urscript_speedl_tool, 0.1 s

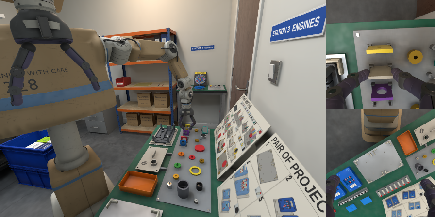R -227 59 319, 0 100 0, 75 0 66, 126, tips 0 -74 146, 0 74 147. L 127 470 884, 1 100 0, 96 -1 -28, 31, tips 0 24 146, 0 -23 146. Base. Camera 1287, -2 34 94, 100 7 0

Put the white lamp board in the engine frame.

speedl(in_tool([0.000, 0.000, 0.000, 0.00, 0.00, 0.00]), a=5) # right
rq_move(0) # right
set_thumb([0.000, 0.000, 0.000]) # right
set_index([0.000, 0.000, 0.000]) # right
speedl(in_tool([0.001, 0.001, -0.059, 0.00, 0.00, 0.00]), a=5) # left
rq_move(224) # left
set_thumb([0.000, 0.000, 0.000]) # left
set_index([0.000, 0.000, 0.000]) # left
set_base([0.000, 0.000, 0.00])
